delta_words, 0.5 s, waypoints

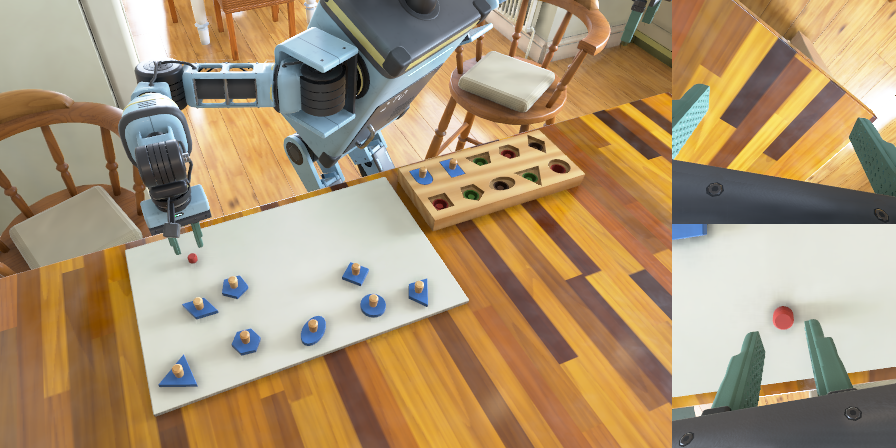R -289 792 661, 0 100 0, -91 0 -42, 33. L 705 609 1169, 0 100 0, 68 0 73, 110. Base. Camera 853, 0 74 67, 100 0 0

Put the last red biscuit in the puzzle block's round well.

R right 2 down 28 near 2 L right 0 B500500500
